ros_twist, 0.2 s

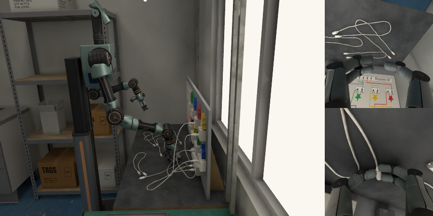R 476 -222 2, 20 17 -97, -64 77 0, 5, tips 0 -13 129, 12 7 129, -12 11 130. L 333 262 220, 38 0 -93, 0 100 0, 21, tips 0 20 129, 12 -19 131, -12 -19 131. Base. Camera 254 -1572 740, 11 96 -27, 99 -12 -3

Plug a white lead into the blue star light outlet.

right_twist: {linear: {x: -0.003, y: 0.000, z: 0.018}, angular: {x: 0.00, y: 0.00, z: 0.00}}
right_gripper: {position: 0.000}
right_thumb: {thumb_x: 0.000, thumb_y: 0.000, thumb_z: 0.000}
right_index: {index_x: 0.000, index_y: -0.005, index_z: -0.002}
right_middle: {middle_x: 0.000, middle_y: 0.000, middle_z: 0.000}
left_twist: {linear: {x: 0.000, y: 0.000, z: 0.000}, angular: {x: 0.00, y: 0.00, z: 0.00}}
left_gripper: {position: 0.021}
left_thumb: {thumb_x: 0.000, thumb_y: 0.000, thumb_z: 0.000}
left_index: {index_x: 0.000, index_y: 0.000, index_z: 0.000}
left_middle: {middle_x: 0.000, middle_y: 0.000, middle_z: 0.000}
cmd_vel: {linear: {x: 0.000, y: 0.000}, angular: {z: 0.00}}
